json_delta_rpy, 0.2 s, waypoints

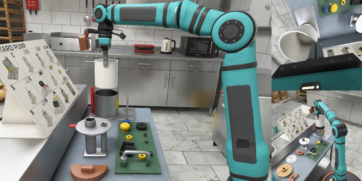R 440 -581 304, 0 0 -100, 33 94 0, 3. Camera 666 336 469, -38 -87 -31, -92 38 5

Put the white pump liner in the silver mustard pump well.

{"arm": {"position": {"x": -3.2, "y": -4.9, "z": -14.5}, "rotation": {"roll": -0.4, "pitch": 0.1, "yaw": 0.0}, "grip": 0.00}}
